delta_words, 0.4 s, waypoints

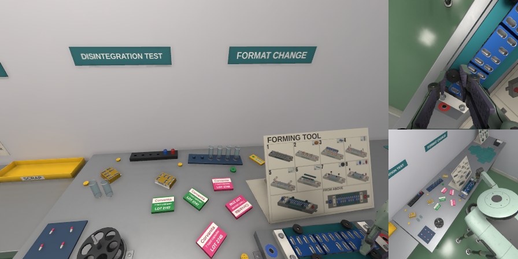R 480 476 194, 0 100 0, -63 0 78, 24. Base. Camera 540, 0 49 87, 100 0 0

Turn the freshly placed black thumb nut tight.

R away 1 cw 37 close 3 B500500500
